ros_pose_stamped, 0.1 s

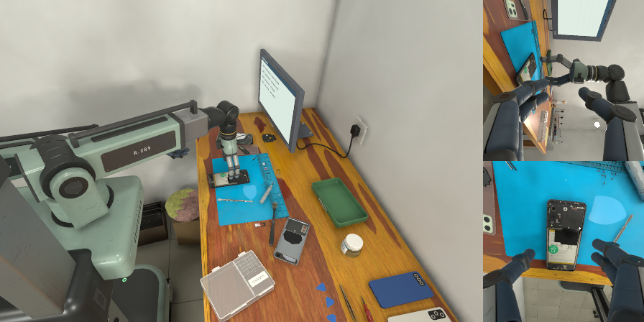R 311 -579 72, 0 0 -100, -98 -19 0, 87, tips 0 -53 145, 12 51 147, -12 51 147. L 393 -410 134, -34 -94 0, 0 0 100, 46, tips 0 32 145, 12 -31 147, -12 -31 147. Camera -467 -507 796, 74 -11 -67, -15 -99 0
right_pose: {position: {x: 0.3107, y: -0.5791, z: 0.0720}, orientation: {x: -0.770, y: 0.638, z: 0.001, w: 0.001}}
right_gripper: {position: 0.0873}
right_thumb: {thumb_x: 0.0000, thumb_y: -0.0530, thumb_z: 0.1452}
right_index: {index_x: 0.0115, index_y: 0.0514, index_z: 0.1467}
right_middle: {middle_x: -0.0115, middle_y: 0.0514, middle_z: 0.1467}
left_pose: {position: {x: 0.3927, y: -0.4105, z: 0.1337}, orientation: {x: 0.697, y: -0.122, z: -0.122, w: 0.696}}
left_gripper: {position: 0.0458}
left_thumb: {thumb_x: 0.0000, thumb_y: 0.0319, thumb_z: 0.1451}
left_index: {index_x: 0.0115, index_y: -0.0310, index_z: 0.1469}
left_middle: {middle_x: -0.0115, middle_y: -0.0310, middle_z: 0.1469}

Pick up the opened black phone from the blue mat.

right_pose: {position: {x: 0.3131, y: -0.5762, z: 0.0648}, orientation: {x: -0.727, y: 0.687, z: 0.002, w: 0.002}}
right_gripper: {position: 0.0877}
right_thumb: {thumb_x: 0.0000, thumb_y: -0.0531, thumb_z: 0.1451}
right_index: {index_x: 0.0115, index_y: 0.0518, index_z: 0.1467}
right_middle: {middle_x: -0.0115, middle_y: 0.0518, middle_z: 0.1467}
left_pose: {position: {x: 0.3926, y: -0.4103, z: 0.1336}, orientation: {x: 0.697, y: -0.122, z: -0.123, w: 0.696}}
left_gripper: {position: 0.0452}
left_thumb: {thumb_x: 0.0000, thumb_y: 0.0318, thumb_z: 0.1452}
left_index: {index_x: 0.0115, index_y: -0.0306, index_z: 0.1461}
left_middle: {middle_x: -0.0115, middle_y: -0.0306, middle_z: 0.1461}
